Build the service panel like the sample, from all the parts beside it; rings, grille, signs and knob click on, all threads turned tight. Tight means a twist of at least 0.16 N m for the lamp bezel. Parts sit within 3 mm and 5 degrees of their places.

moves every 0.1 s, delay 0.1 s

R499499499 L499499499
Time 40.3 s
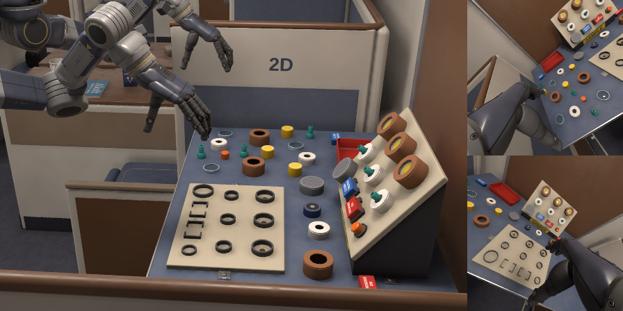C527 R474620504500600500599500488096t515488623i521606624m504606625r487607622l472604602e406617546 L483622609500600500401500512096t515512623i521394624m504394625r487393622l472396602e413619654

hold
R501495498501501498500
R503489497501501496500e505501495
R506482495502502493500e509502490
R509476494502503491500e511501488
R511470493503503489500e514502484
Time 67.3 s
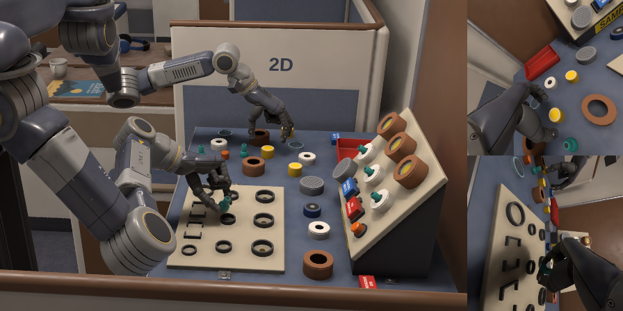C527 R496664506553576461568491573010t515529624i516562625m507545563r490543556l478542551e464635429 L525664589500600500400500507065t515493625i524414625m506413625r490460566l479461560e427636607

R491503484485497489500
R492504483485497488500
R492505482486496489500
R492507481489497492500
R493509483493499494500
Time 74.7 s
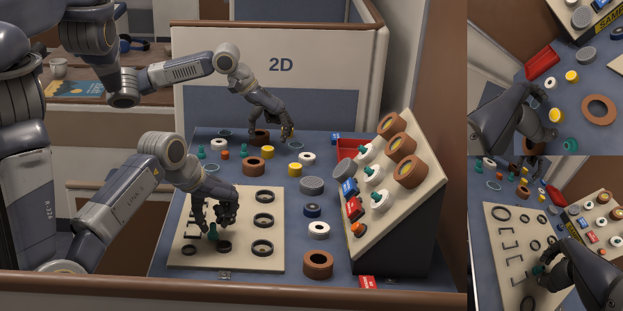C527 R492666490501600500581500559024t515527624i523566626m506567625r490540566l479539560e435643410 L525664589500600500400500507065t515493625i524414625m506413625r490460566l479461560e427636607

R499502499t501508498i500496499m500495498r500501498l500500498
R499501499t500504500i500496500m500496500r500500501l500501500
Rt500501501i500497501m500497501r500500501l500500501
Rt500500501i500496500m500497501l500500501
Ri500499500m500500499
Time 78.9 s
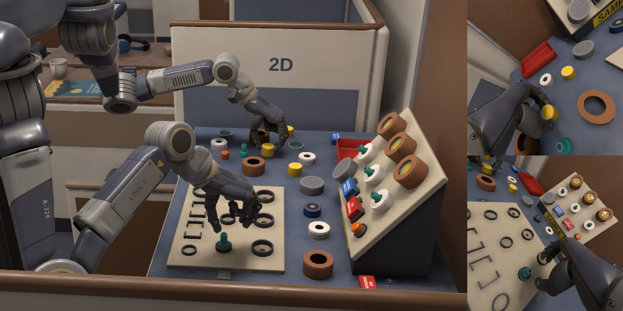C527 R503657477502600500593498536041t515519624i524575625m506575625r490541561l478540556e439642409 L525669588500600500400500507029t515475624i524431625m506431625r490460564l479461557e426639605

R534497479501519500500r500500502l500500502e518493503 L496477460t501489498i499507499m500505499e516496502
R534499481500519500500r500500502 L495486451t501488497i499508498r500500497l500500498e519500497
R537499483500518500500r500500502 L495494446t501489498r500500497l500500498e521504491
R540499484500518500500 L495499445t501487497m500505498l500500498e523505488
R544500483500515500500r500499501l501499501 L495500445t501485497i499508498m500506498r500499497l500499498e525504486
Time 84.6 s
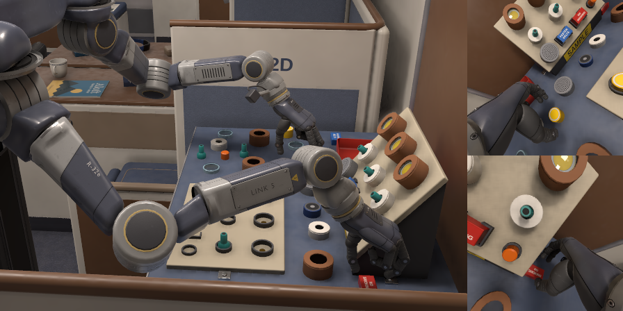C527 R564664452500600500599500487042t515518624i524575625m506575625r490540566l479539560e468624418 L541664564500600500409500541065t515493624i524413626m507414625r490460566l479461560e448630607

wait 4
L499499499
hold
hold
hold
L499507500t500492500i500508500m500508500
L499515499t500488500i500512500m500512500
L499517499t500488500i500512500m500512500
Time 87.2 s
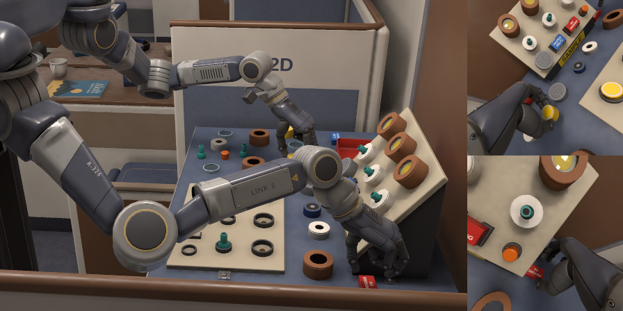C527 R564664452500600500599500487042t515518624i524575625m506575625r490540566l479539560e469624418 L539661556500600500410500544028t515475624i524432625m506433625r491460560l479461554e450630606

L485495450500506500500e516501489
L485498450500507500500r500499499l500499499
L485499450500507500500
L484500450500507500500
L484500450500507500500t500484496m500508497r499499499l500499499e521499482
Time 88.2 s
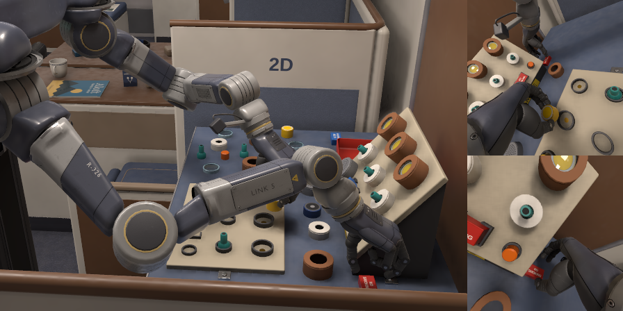C527 R564664452500600500599500487042t515518624i524575625m506575625r490540566l479539560e469625418 L523659502500600501424499565028t515475624i524432625m506433625r490459556l478458551e470630588

L485501455500504499500t501484496r500498499e519495472
L487502459499503499500e515496472
L490504470499502500500
L493506481
L496507491
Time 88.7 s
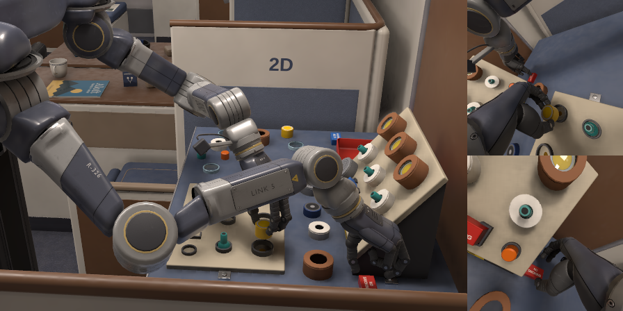C527 R564664452500600500599500487042t515518624i524575625m506575625r490540566l479539560e469625418 L517661480500600501428499570028t515475624i524432625m506433625r490457556l478458551e479628573

L499507499
L499504501
L499501501
hold
hold
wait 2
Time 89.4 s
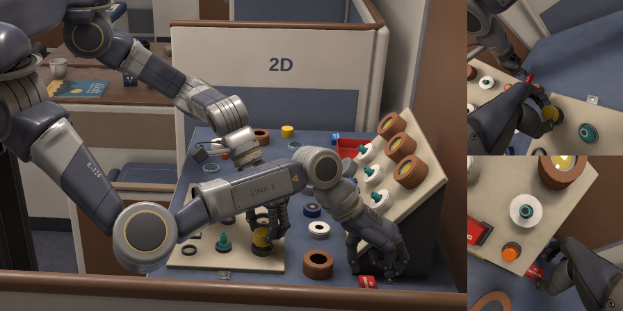C527 R564664452500600500599500487042t515518624i524575625m506575625r490540566l479539560e469625418 L516664479500600500428499570028t515475624i524432625m506433625r490457556l478458551e478630572

L499499501
L500499502
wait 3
L499502500
L498505501
L498508501
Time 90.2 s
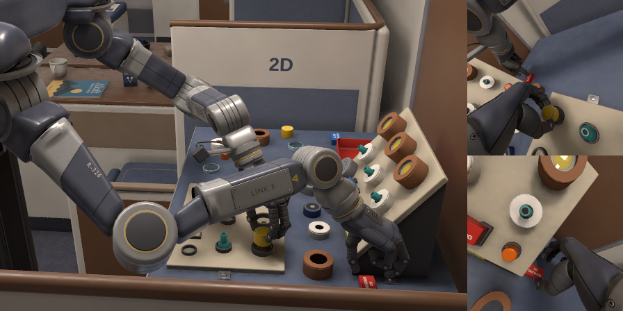C527 R564664452500600500599500487042t515518624i524575625m506575625r490540566l479539560e469625418 L517664479500600500428500570028t515475624i524432625m506433625r490457556l478458551e478630572

L499509501501500499500
L499508501
L499507500500500500500
hold
hold
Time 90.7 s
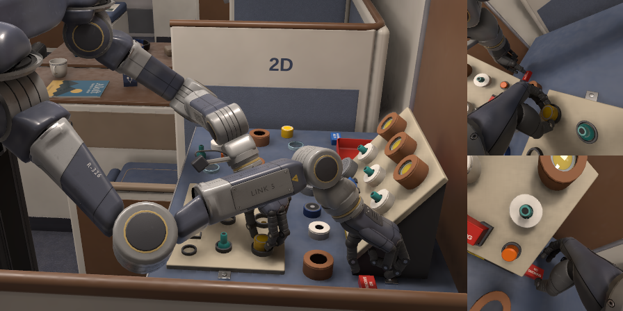C527 R564664452500600500599500487042t515518624i524575625m506575625r490540566l479539560e469625418 L517668480500600501428499570028t515475624i524432625m506433625r490457556l478458551e476632572

L499500501
hold
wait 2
R498505500
R497510500
R498514500
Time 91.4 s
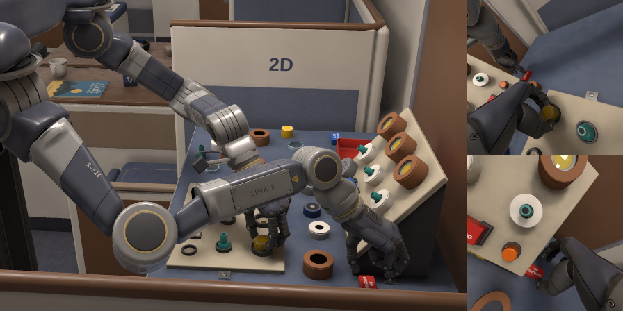C527 R564665452500600500599500487042t515518624i524575625m506575625r490540566l479539560e468625418 L517669480500600501428500570028t515475624i524432625m506433625r490457556l478458551e476632572

R499515500
R499513501
R499508501
R499504500
hold
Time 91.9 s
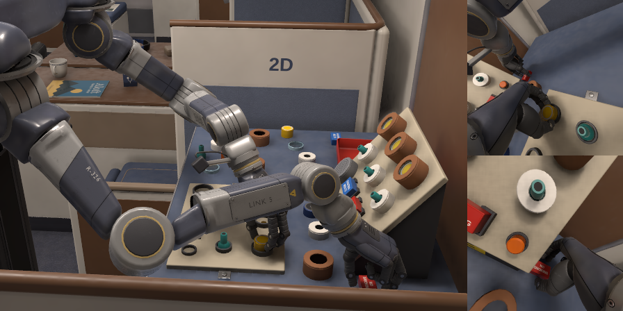C527 R564672452500600500599500487042t515518624i524575625m506575625r490540566l479539560e467628420 L517669480500600501428500570028t515475624i524432625m506433625r490457556l478458551e476632572

hold
hold
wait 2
R499499502
hold
hold
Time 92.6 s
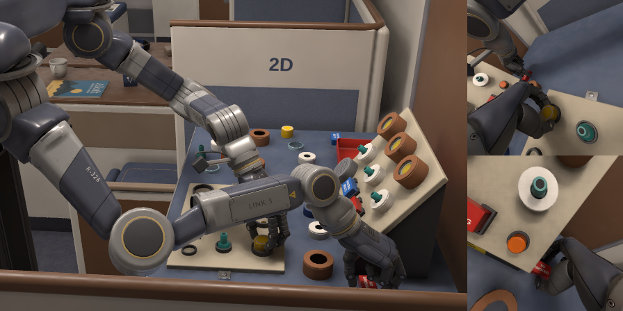C527 R564673452500600500599500487042t515518624i524575625m506575625r490540566l479539560e467628420 L517669480500600501428499570028t515475624i524432625m506433625r490457556l478458551e476632572

hold
Re504492495 Lt502484497i498509498m500508497
Re506484489
R499498500e507480488
Re508479489
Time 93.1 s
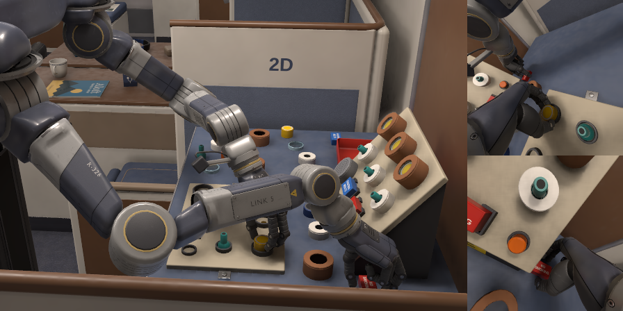C527 R564673452500600500599500487042t515518624i524575625m506575625r490540566l479539560e468625417 L517669480500600501428499570028t515476625i524432625m506433625r490457556l478458551e476632572

Re508478490
Re509477491
Re509476493
Re508476495
hold
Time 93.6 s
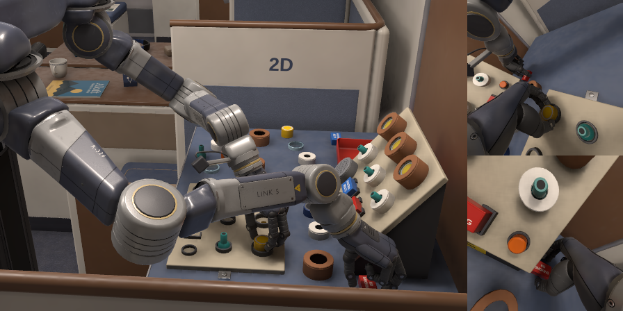C527 R564673452500600500599500487042t515518624i524575625m506575625r490540566l479539560e472612411 L517669480500600501428499570028t515476625i524432625m506433625r490457556l478458551e476632572

hold
hold
R499501501t500507500i500493500m500494500 Lt500490498i499505499m500505498
L499499500t500498500i500501500m500501500
Rt501506499i499497499m500498499r500500499l500500499 Lt500501500i500499500m500499500
Rt500502500i500497500m500498500r500500501l501500500 Lt500502500i500497500m500498500
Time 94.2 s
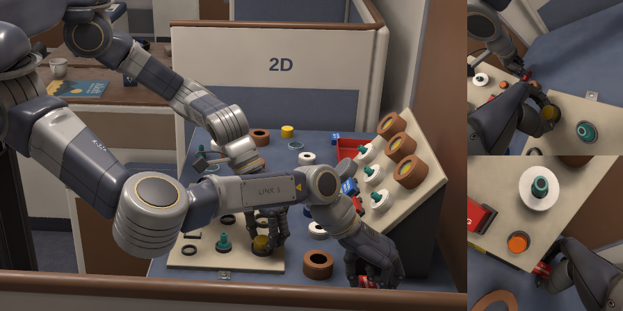C527 R564673452500600500599500487033t515523624i524570625m506571625r490540566l479539560e473609411 L517669480500600501428499570029t515476625i524432626m506433625r490457556l478458551e476632572

Rt500503500i500496500m500496500r500500501l501500500 Lt500503500i500496500m500496500
Ri500497501m500497501r500500501l500500501 L499497501t500506500i500494500m500493500r500501501l500501501
Rt500503500i500495500m500496500 L500486504t500512500i500488500m500487500r500501502l500500503
R498498500i500498499m500499499r500500499 L501475511r500502506l500501503
R498489500t501510497i499495498m500495498r500500497l500500498e503492498 L505474527500498500500t500506500r500501504l501502506e501491519
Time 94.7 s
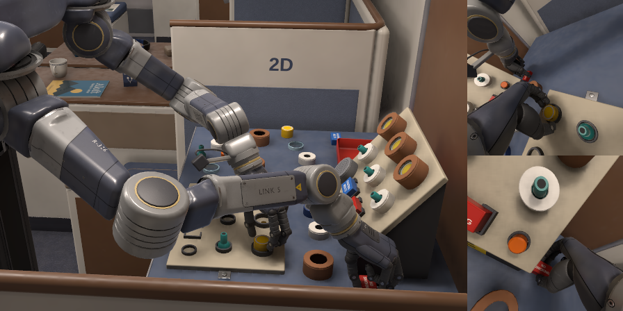C527 R564673452500600500599500487026t515526624i524566626m506568625r490540567l479539560e473609411 L517666480500600501428499570044t515483625i524424626m507425625r490458557l478459552e476631572

R498477501t502518495i499493498m500493497l501500497 L509480542500496500500r500502507e493494529
R497464503t502520494i499492498m500492497r500500497 L511489552500493500500m500499500l500500503e484500533
R493454504i499491498m500491497r500500497l501501497 L511496555500492500500r500501504l500500502e478504532
R485449506500499501500t501518495i498490497r500500497 L511499555500491500500e476505529
R477452509r500500497l500500498 L512499554500490500500r500500501e476504526
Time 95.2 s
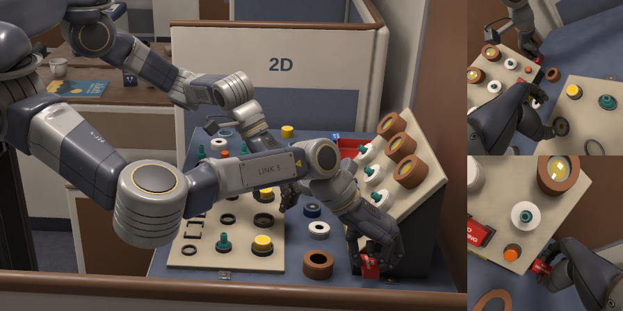C527 R563658453501600500599499487023t515528624i524566625m506567625r490540563l479539557e473602407 L522658502500600501422500563057t515489625i524418626m507417625r490460565l478460558e470630587

R466464513500499500500r500500497l500500498 L512500554500490500500l500500501e476503523
R456477518 L512500554501489500500e477501521
R451488521500499500500r500501497l500501498 L511500554501489500500e478500518
R448497523500499501500 L511499554500489500500e479500516
R448501523500499501500l500501498 L512499555500489500500e481499514
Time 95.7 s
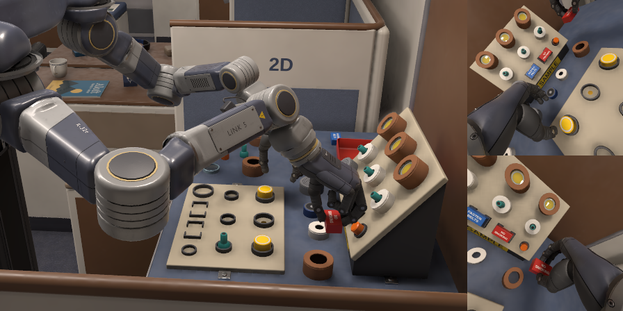C527 R544641461501600500599499489023t515528624i523565625m507567625r490540559l479540554e469595400 L529658532500600501411500546057t515489625i524418626m507417625r490460566l478460559e456631600

R448501524 L513499555500489500500e484498512
R448500525500499501500r499501499l500501498 L512500554500489500500e486497511
R448501526 L512500554501489500500e488496510
R449501526500499501500 L512499554501490500500e491495508
R450501528r500502499 L512499554500490500500e493494508
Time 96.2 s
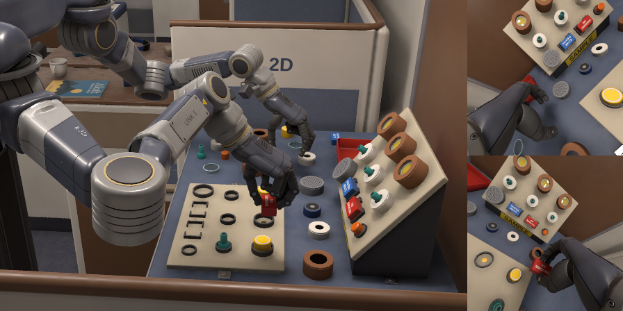C527 R516641474501600500600499490023t515528624i523565625m507567625r490541557l478541551e469596400 L536658562500600500404500526057t515489625i524418626m507417625r490460566l478460559e447631607

R452501530500499500500 L511500554500490500500e495493508
R453503531 L511500554500491500500e497492508
R456512530500499501500 L511502551500493500500e499492506
R461524527e517509538 L511505547501495499500e501493505
R471537520500499501500e512506529 L507509534
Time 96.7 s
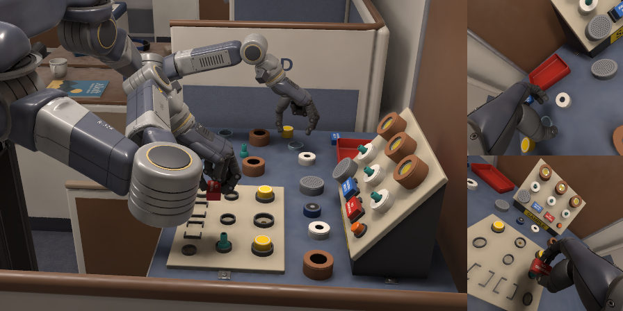C527 R490644490501600500600499492023t515528624i523565625m507567625r490543556l478542551e479600416 L543658592499600500400499510057t515489625i524418626m507417625r490460566l478460559e444627611

R482543511e504512518 L504512520500499500500
R491537504e498515509 L501511508
R496527501e497512503 L499508500
R498517499e498506500 L499503498
R498510499 L499501499
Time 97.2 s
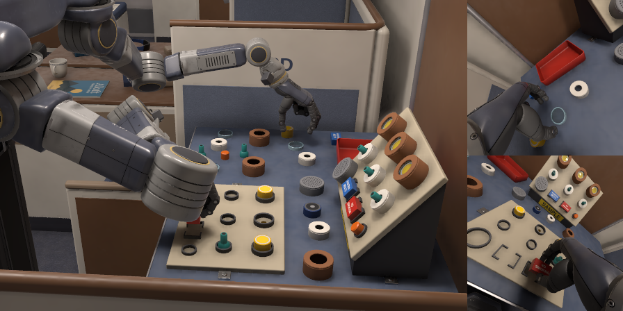C527 R482663496500600500600500492023t515528624i523565625m507567625r490543556l478542551e481606425 L545664603499600500400499508057t515489625i524418626m507417625r490460566l478460559e443627612

R499504499
hold
hold
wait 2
R500500499 L499498498
R500500498 L498498497
